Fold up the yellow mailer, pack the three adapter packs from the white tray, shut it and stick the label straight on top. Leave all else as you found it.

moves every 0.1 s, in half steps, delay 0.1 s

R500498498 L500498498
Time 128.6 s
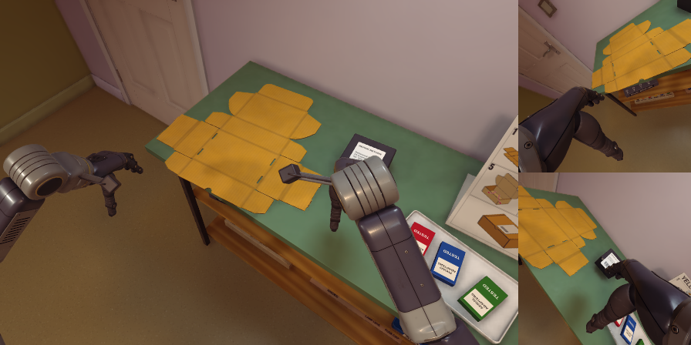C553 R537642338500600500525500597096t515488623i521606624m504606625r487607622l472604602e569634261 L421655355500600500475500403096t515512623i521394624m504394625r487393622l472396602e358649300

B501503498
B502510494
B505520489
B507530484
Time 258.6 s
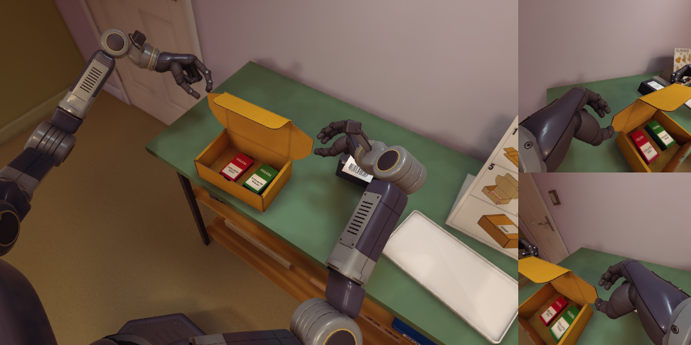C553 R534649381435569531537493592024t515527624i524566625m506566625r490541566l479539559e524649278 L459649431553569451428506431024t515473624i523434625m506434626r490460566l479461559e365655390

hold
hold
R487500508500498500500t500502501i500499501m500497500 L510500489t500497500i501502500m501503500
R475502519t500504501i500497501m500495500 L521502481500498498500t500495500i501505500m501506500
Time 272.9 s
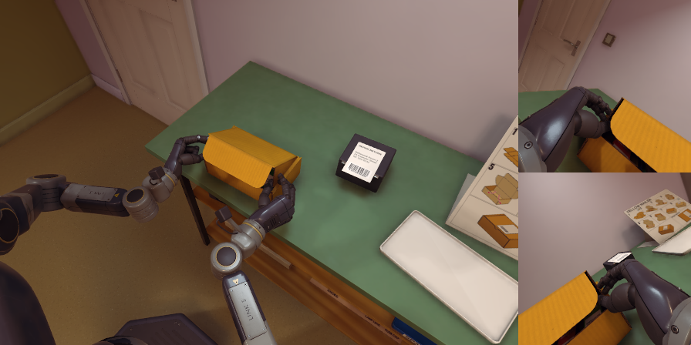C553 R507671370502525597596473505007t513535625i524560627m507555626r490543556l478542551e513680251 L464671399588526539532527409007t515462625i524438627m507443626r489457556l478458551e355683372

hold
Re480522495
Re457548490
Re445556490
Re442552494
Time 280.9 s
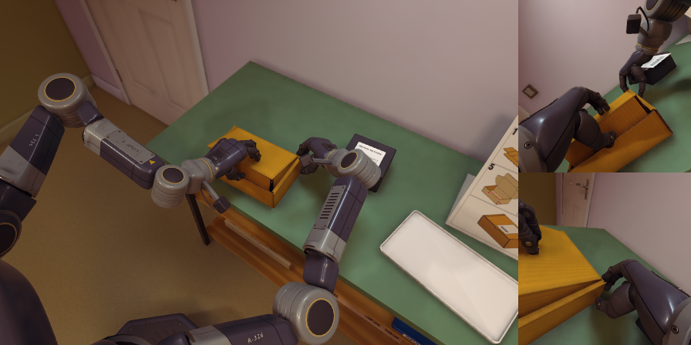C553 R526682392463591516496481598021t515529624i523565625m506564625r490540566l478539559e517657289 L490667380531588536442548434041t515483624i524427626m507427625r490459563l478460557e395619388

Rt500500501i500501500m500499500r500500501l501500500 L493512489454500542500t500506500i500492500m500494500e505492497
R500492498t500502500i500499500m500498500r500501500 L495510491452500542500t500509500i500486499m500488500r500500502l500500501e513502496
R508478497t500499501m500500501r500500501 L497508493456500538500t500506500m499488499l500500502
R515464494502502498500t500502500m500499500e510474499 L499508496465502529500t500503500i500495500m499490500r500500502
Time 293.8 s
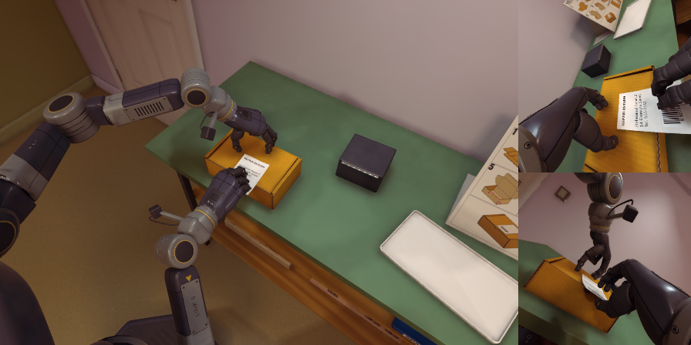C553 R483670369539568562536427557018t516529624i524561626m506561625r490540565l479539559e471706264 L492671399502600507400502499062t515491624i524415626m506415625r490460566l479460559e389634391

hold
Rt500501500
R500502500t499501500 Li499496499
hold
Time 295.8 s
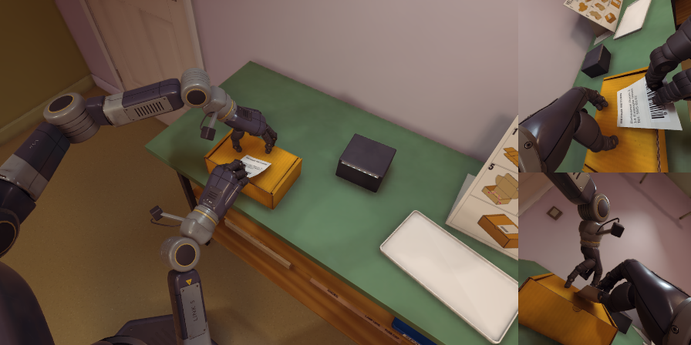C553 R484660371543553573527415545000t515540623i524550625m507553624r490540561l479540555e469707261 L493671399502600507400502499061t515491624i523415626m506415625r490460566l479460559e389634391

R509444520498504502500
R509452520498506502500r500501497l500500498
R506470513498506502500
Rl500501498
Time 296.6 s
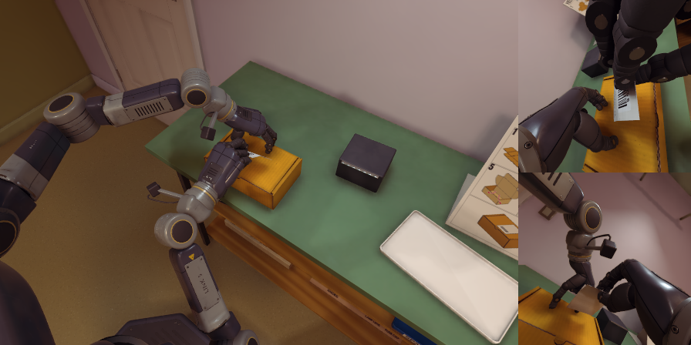C553 R486649375545555571529416546000t515540623i524550625m507553624r490542556l478542551e483699278 L492672399502600507400502499062t515491624i524414625m506415625r490460566l479460559e389634391

Rm499495498r500502499 L487474506501500510500
L465468515501500510500i500501500
R500498500502502500500 L442472526501500508500i500503500e467480507
R509500521505506505500e506492517 L431478533e450486511
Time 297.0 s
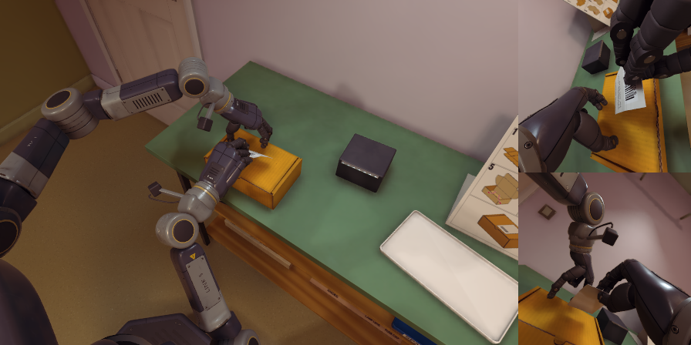C553 R487649375545554571530416546000t515540623i524550625m506553624r490543555l478542551e483699278 L487667402495600507400495499063t515491624i524412625m506414625r490460566l479460559e389631391

R520504547507512511500 L433484533499500504500
R527506554508514511500 L457492520
R525508550508512511500
R516502529505508507500
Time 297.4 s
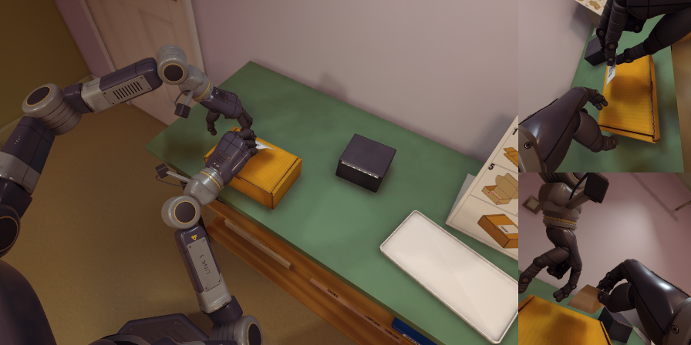C553 R491650385547554570539416539000t515540623i524551625m506553624r490543555l478542551e484696284 L476665407493600507400493499062t515491624i524414625m506414625r490460566l479460559e379629393

hold
hold
hold
hold
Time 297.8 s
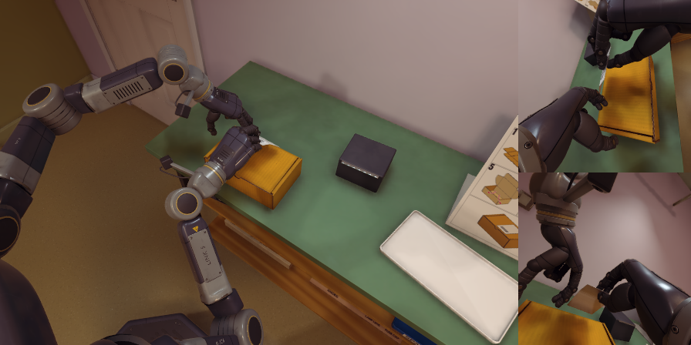C553 R492650388548554569542417537000t515540623i524551625m506553624r490543555l478542551e484694287 L476664407493600507400493499062t515491624i524414625m506414625r490460566l479460559e379629393

R500500498
hold
L502498498
hold
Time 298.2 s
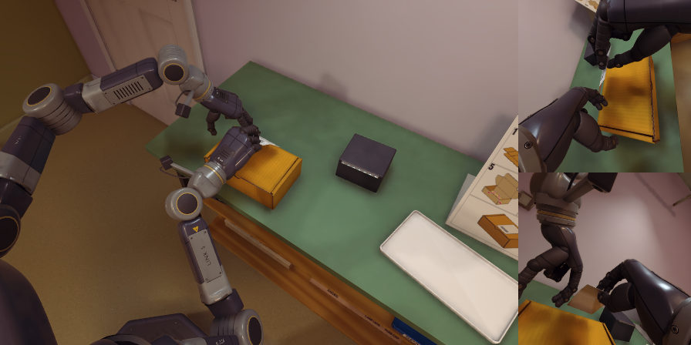C553 R492650388548554569542417537000t515540623i524551625m506553624r490543555l478542551e484694287 L476665407493600507400493499062t515491624i524414625m506414625r490460566l479460559e379629393

hold
hold
R500514500498498498500
R502530500498496498500i499496499
R500534498498498498500
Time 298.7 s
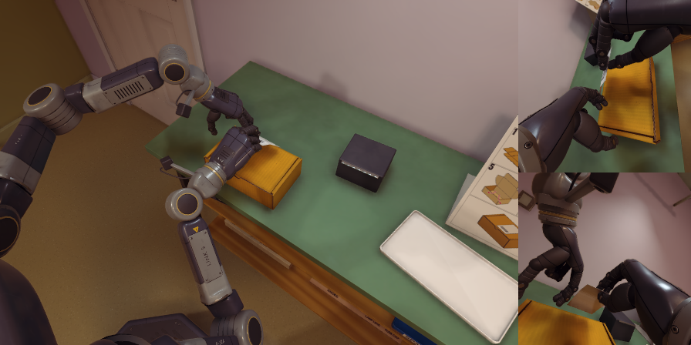C553 R492651388547554569541417537000t515540623i524551625m506553624r490543555l478542551e484695286 L476664407493600507400493499062t515491624i524414625m506414625r490460566l479460559e380629393

R497530493
R490530484
R485532478500498500500 L503500494
R485534478 L527504484
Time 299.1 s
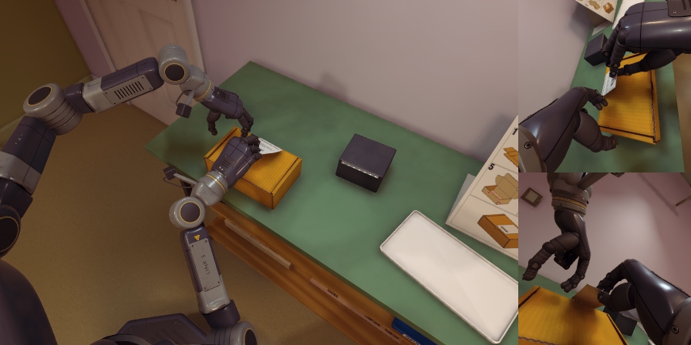C553 R492659387547554569540417538000t515540623i524551626m506552624r490543555l478542551e481699281 L476664407493600507400493499062t515491624i524414625m506414625r490460566l479460559e380629393

R490536482 L552508473500500498500
R494536487e486512472 L563512469501500496500
R497532492 L559514472501498492500
R497520495 L542518478501500490500
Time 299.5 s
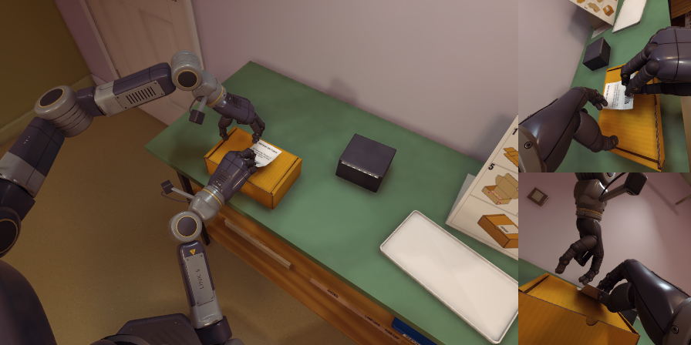C553 R489667383547554570539417539000t515540623i524551626m506552624r490543555l478542551e477703273 L486666403494600507400494499062t515491624i524414625m506414625r490460566l479460559e388630392

L524520485501500492500e508512497
L511524492501500494500
L503522494
L499514496
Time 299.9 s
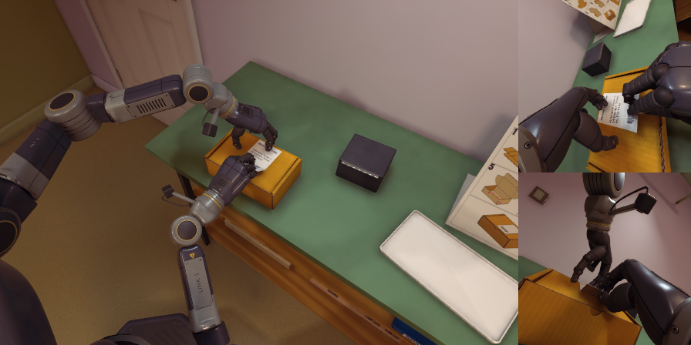C553 R489669383547554570539417539000t515540623i524551626m506552624r490543555l478542551e476703271 L493671400501600507400501499062t515491624i524415625m506414625r490460566l479460559e390633391

L498512498i500500501
hold
Li501499501
hold
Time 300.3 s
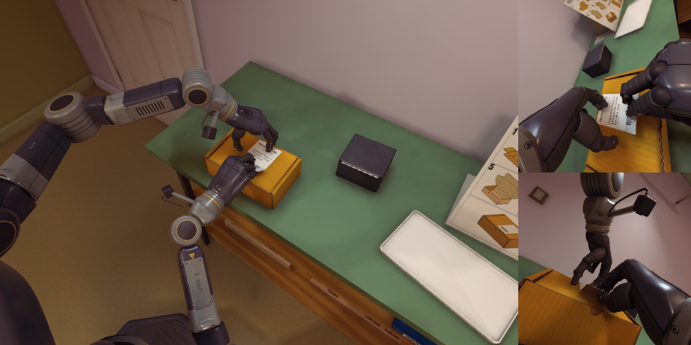C553 R489669383547554570539417539000t515540623i524551626m506552624r490543555l478542551e476703271 L493671399502600507400502499061t515491624i523416625m506414625r490460566l479460559e390634391

R503498496500498500500
R503498494500494500500 Li501498501
R505500493500492500500 Li501497501
R505498491500494500500
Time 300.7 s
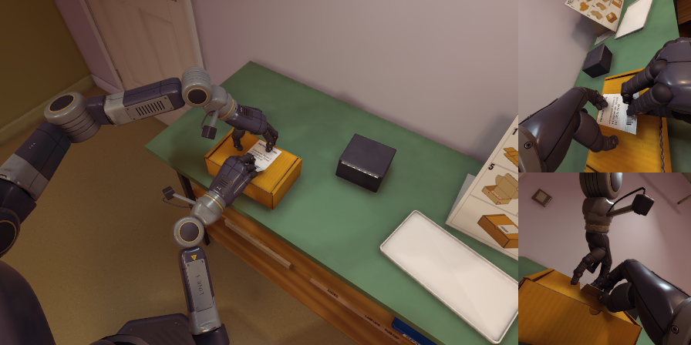C553 R489669382545554571538417540000t515540624i524551626m506552624r490543555l478542551e475704270 L493671400503600507400503499061t515491624i524416626m506414625r490460566l479460559e390634391

R505498493500496500500
hold
hold
Rt500507498m500498499 L491514493i500497500
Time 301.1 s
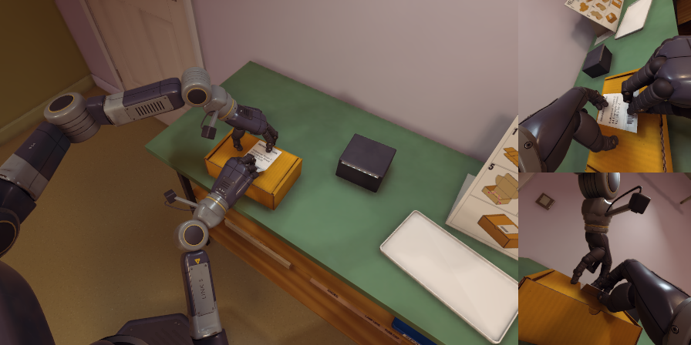C553 R489669382543555572537417541000t515540624i524551626m506552624r490543555l478542551e475704268 L493671399503600507400503499062t515491624i524415626m506414625r490460566l479460559e390634391

Rt500502500i500499500m500499500 L486514486500500502500
Rt500499500i500501500m500501500 L484516482
R501500496t500498500i500502500m500502500 L485514480500500502500i502501500
Rt500496500i500503500m500503500 L488514486t502502500i502503499
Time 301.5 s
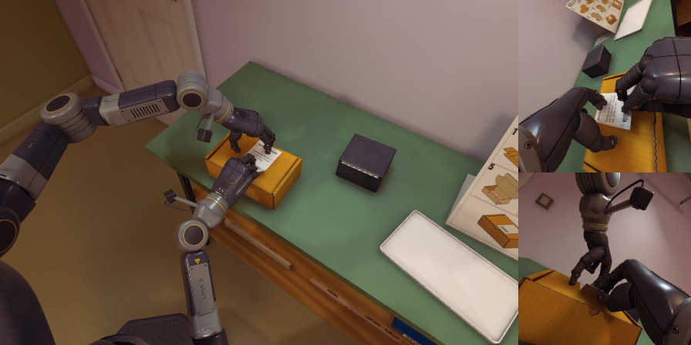C553 R489669382543555572537417541000t516539624i524551626m506553625r490543555l478542551e475704268 L491671397504600507400504499063t512490624i523410626m506414625r490460566l479460559e387635392

Rt499496500i501508501m500505500 Lt504503501i502504500
Rt499493500i501513500m500507500r500498504l501498502 Lt505504501i501505500
R500498498500500498500t498492500i500507499r500499503l500499503 Lt506504501i500505500
R493494491495500491500t498493500i500507499m500504501r500498506l500498506 Li500506500
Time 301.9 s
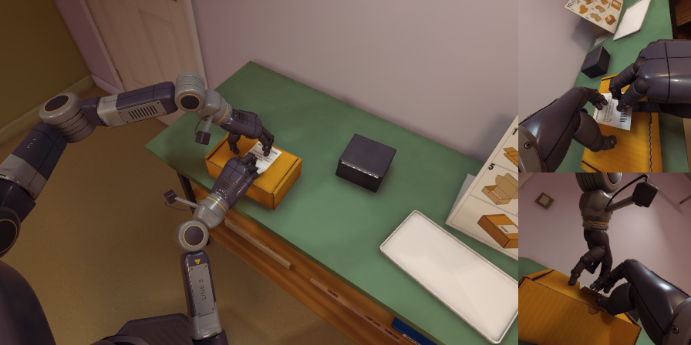C553 R490669381543554572537416541013t516531624i524558626m506560624r490542558l478540553e474704268 L490671396504600507400504499062t512490624i524412625m506414625r490460566l479460559e386635392

R486490482490500486500t498495500i500504500 Lt506504500
R480492469491500491500i500503500l500500503
R476498458492498499500r500500502l501500502 Li499502501
R477504448482496510500t498501500r500500502 Lt498497500
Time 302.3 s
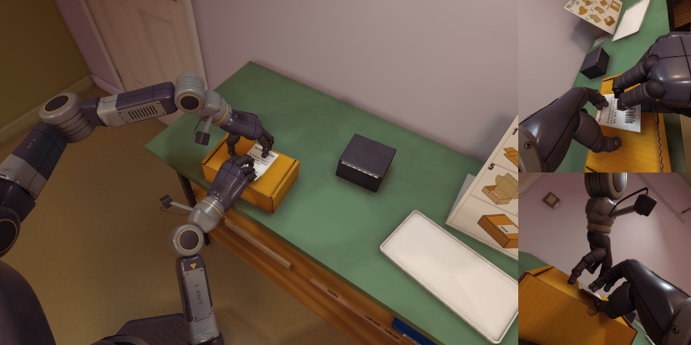C553 R487669376546556569531417546020t517527625i524562625m506562625r490541563l478540558e472706265 L490671395504600506400504499066t521497624i525417625m506414625r490460566l479460559e386635392

R480508445475494519500r500500502 Lt496496500i498500501
R485506462480494513500t496499500r500500502l500500501 Lt495495500i498499500
R494506487r500500502 Lt494495500i498499500
Rt497494501 Lt495494500i498498500
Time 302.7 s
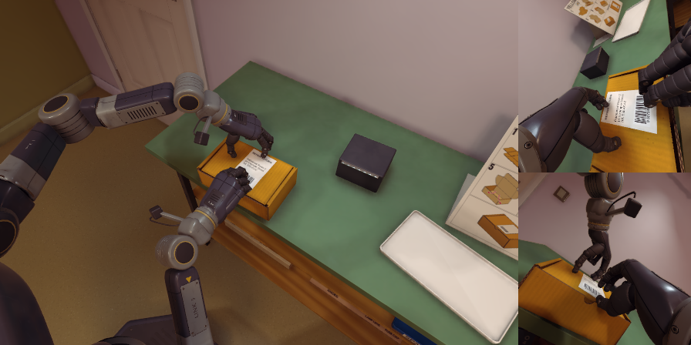C553 R484670368539567562536426557014t515534623i524562625m506562625r490541565l479539559e470706263 L490671395504600506400504499065t519495624i524417625m506414625r490460566l479460559e386635392

Rt497493501 Lt494494500
Rt497492501 Lt494494501
Rt497491501 Li499499501
Rt497490502
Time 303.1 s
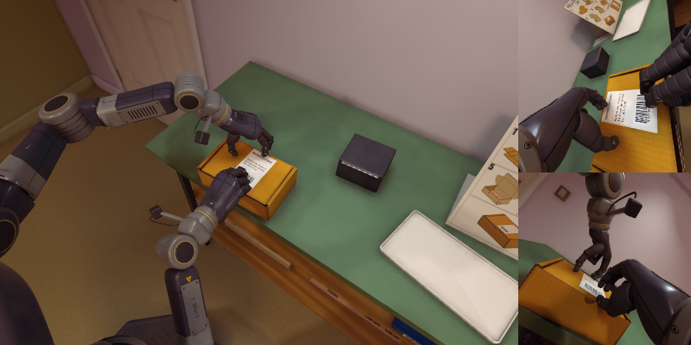C553 R484670368539568562536426557013t515534623i524562625m506562625r490541566l478539559e471706264 L490671395503600506400503499062t516492625i523415626m506414625r490460566l479460559e386635392

Rt497489502 Lt496496500i500499500
R500502498
R500494498t497488502
R500484498 Li501499500
R493486491t497489502
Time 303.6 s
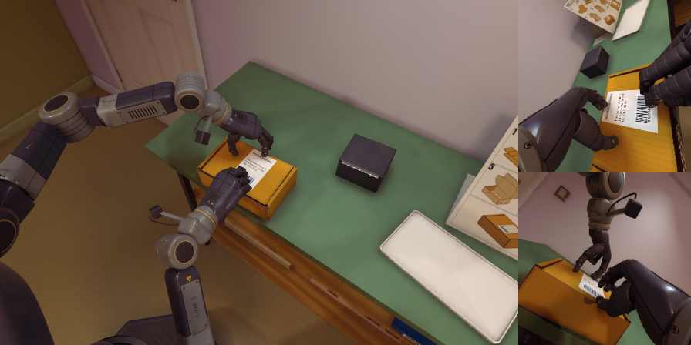C553 R484670368539568562536427557016t515531624i524562625m506562625r490541566l478539559e471706264 L490671395503600506400503499062t515491625i523415626m506414625r490460566l479460559e386635392

R487494478498498502500
R480508469495498503500t499496501 Lt497497499
R477516462495498503500t502508499
R482524467489496507500t502510499
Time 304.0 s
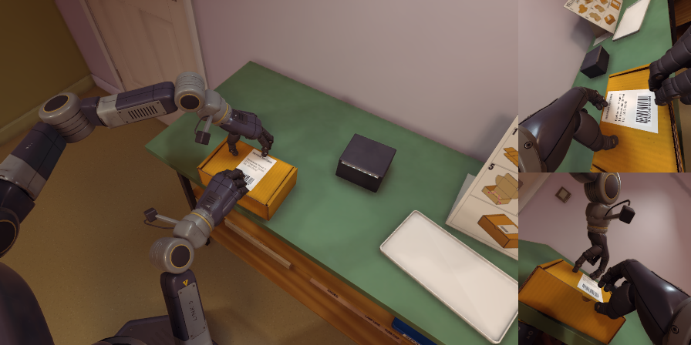C553 R481669364538569561537428559026t512521626i524562625m506562625r490541566l478539559e469706263 L490671395503600507400503498062t515491625i523415625m506414625r490460566l479460559e386635392

R491532479484496510500t502509499 Lt497498500i501498500
R499538490484498510500
R502538498489498507500 L498514502
R505532505493500503500 L497510493501500508500t497499500
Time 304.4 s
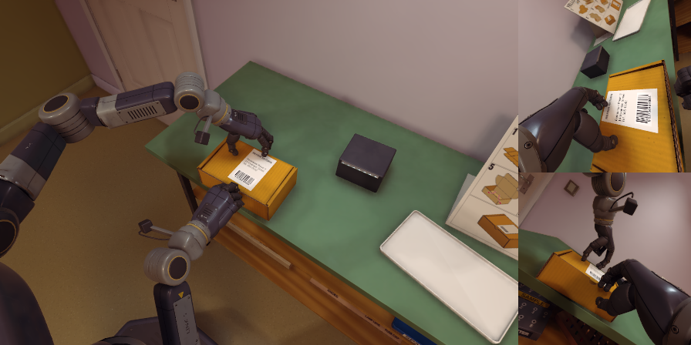C553 R478675359532577555539436566016t514531625i524562625m506562625r490541566l478539559e464708258 L490671396503600506400503498061t515491624i524415625m506414625r490460566l479460559e386635392

R510522512 L497506481502498514500
R510510512 L494504469502500514500t501501500
R509504509 L491504464500500514500t503502500i501500500e515480496
R508502511m500504501e521498509 L487504466500500512500i501502500e507482497
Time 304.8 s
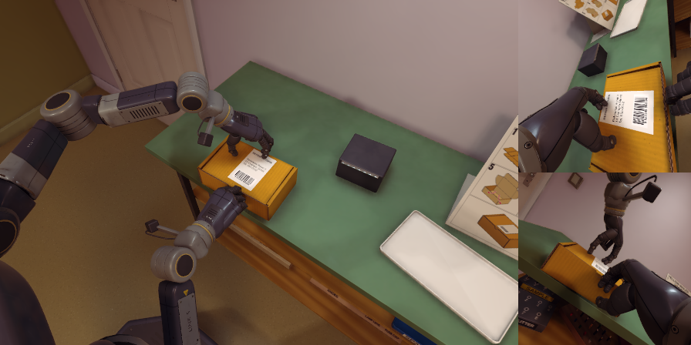C553 R480680361531579553540438568014t514531625i524562625m506558624r490541566l478539559e462708257 L489671393497600507400497497062t512490624i523412625m506414625r490460566l479460559e388632391

R510502512m500505502e523498511 L484506467501502510500e502488498
R510502512m500506502 L480506469499502508500
R508502511 L478504469499500508500i502502501
R508502511m500507502 L478504471499500508500i502503501
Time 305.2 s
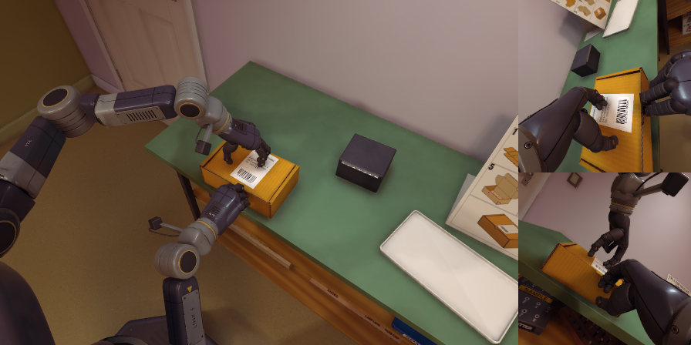C553 R481680363531579553540438568014t515532625i524562625m506558624r490541566l478539559e466707258 L487671386492599507400492497063t515491624i523413625m506414625r490460566l479460559e388629391

R508500511m501507502 L478504471501502508500
R507500511 L476504470i501503500
R507500511m501507502 L478502471499500506500
L483484479499500506500i500502500e500478498
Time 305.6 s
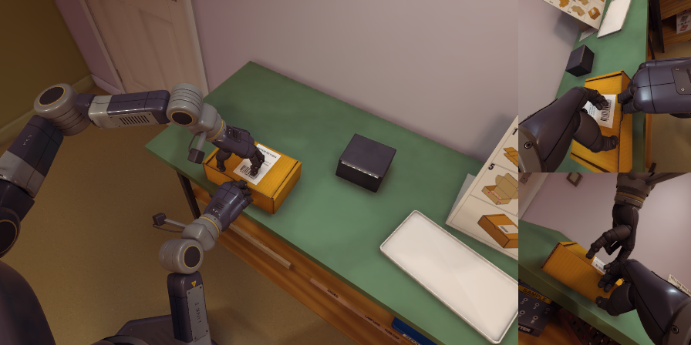C553 R483681365531579553540438568015t515532625i524562625m506561625r490541566l478539559e468707260 L482671380489599507401489497062t515491624i524415626m506414625r490460566l479460559e387628392

R502496500500498500500m500505502 L485462494
R511478481491494507500m500501501 L468448512i499499500
R521458463480490513500m500499500 L444446526
R533446454473484520500m500496499 L424456540
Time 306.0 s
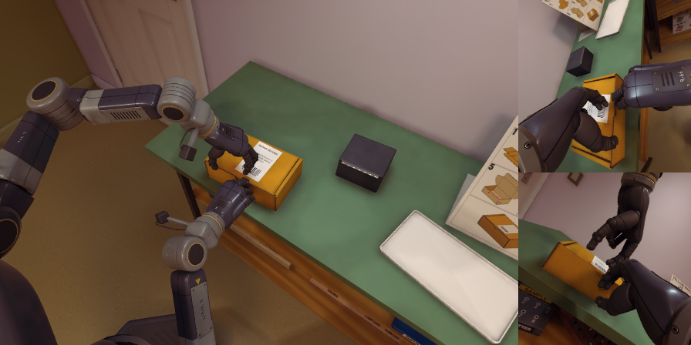C553 R485678363527582550540443572018t515532625i524562625m507567627r490541566l478539559e476705265 L476663380486599507401487497062t515491624i524416626m506414625r490460566l479460559e380623392

R545440454468480526500m499496499 L415466544e423494505
R557436452468478528500 L417472545e423494501
R574436448468478526500m500498499e599420542 L424472540e432498498
R582442447473480522500e581426524 L439478530e450502497
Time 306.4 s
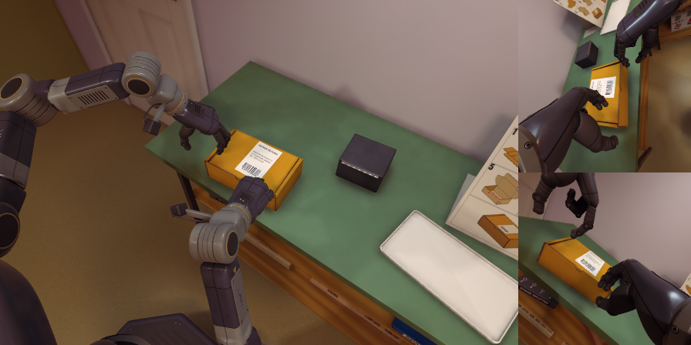C553 R494667354508594534538465586016t515532625i524562625m506563626r490541566l478539559e494694275 L460656388487599507401487497062t515491624i524415626m506414625r490460566l479460559e367622393

R573454454479484519500e571434500 L468488514
R555470467486488512500e557448484
R527486484493494505500e530474486
R505496495
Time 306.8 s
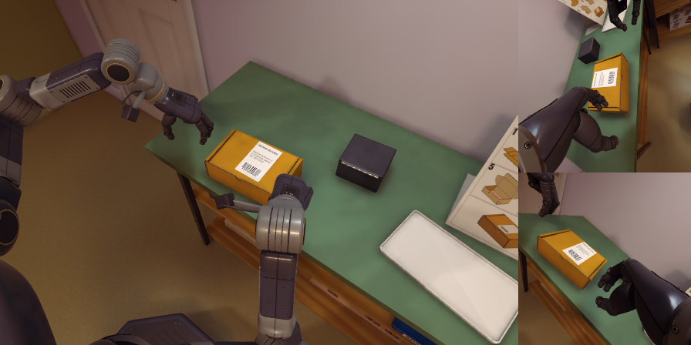C553 R509657344492598519530485594015t515532625i524562625m507562625r490541566l478539559e509680276 L452653392487599507401487498062t515491624i524415626m506414625r490460566l479460559e360623392

hold
hold
hold
R497494495t500498500i500502500m500502500
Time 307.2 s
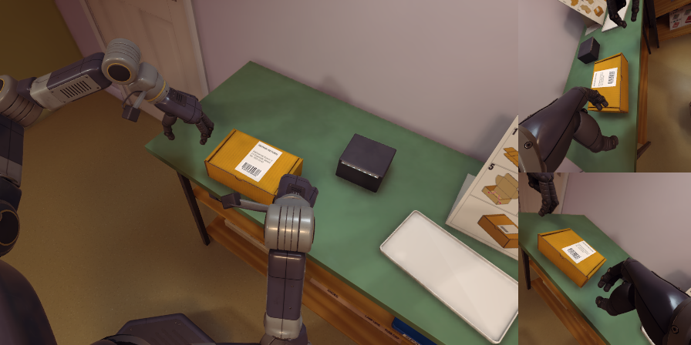C553 R510657344491598518529486595015t515532625i524562625m507562625r490541566l478539559e511679275 L452653392486599507401486497062t515491624i524415626m506414625r490460566l479460559e360622392

R495488493t500490500i500510500m500511500e511486493
R495484491t500485500i500514500m500515500e518482488
R495482491e518482490
R495484491e515482492
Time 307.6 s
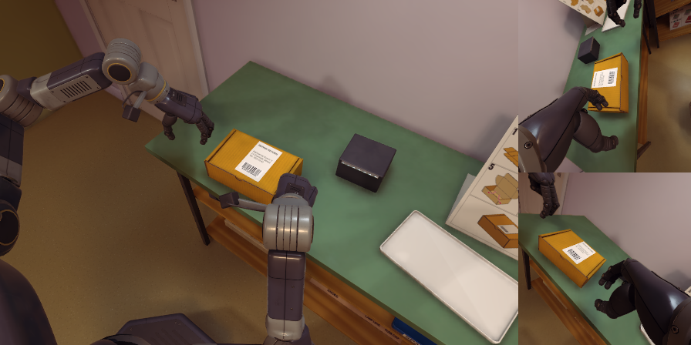C553 R509655343491598518529486595033t514523625i524571625m507571625r490541566l478539559e513677274 L453653392486599507401486497062t515491624i524415626m506414625r490460566l479460559e360622392

R495486493e513482492
R495490495
hold
hold
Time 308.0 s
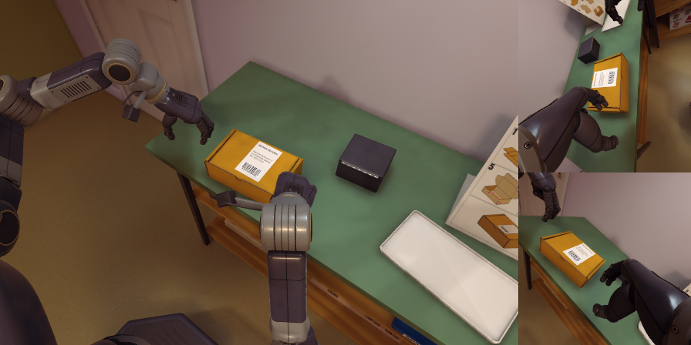C553 R509652342491598518529486595045t514516625i524576625m507577625r490541566l478539559e516673273 L453653392486599507401486497062t515491624i524415626m506414625r490460566l479460559e360622392

hold
hold
hold
hold
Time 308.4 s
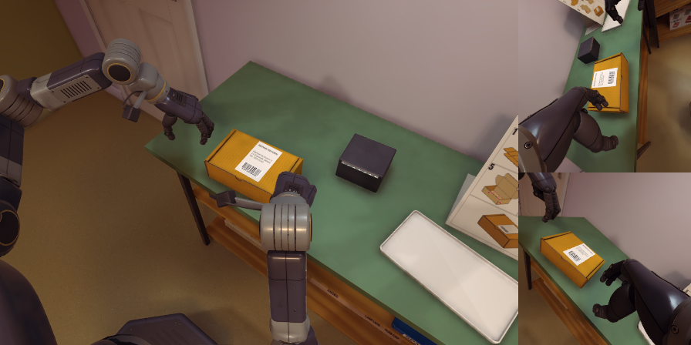C553 R509652342491598518529486595045t514516625i524576625m507577625r490541566l478539559e516673273 L453653392486599507401486497062t515491624i524415626m506414625r490460566l479460559e360622392

hold
hold
hold
hold
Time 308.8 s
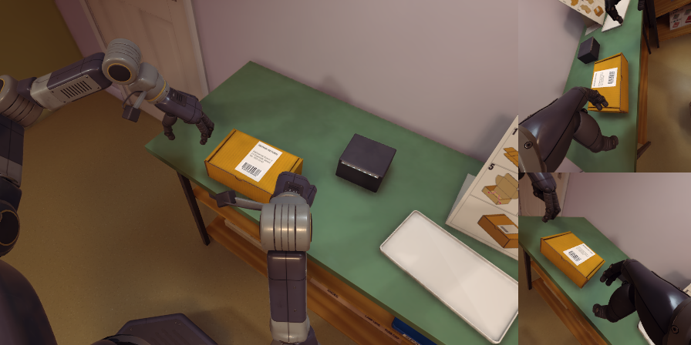C553 R509652342491598518529486595045t514516625i524576625m507577625r490541566l478539559e516673273 L453653392486599507401486497062t515491624i524415626m506414625r490460566l479460559e360622392

done
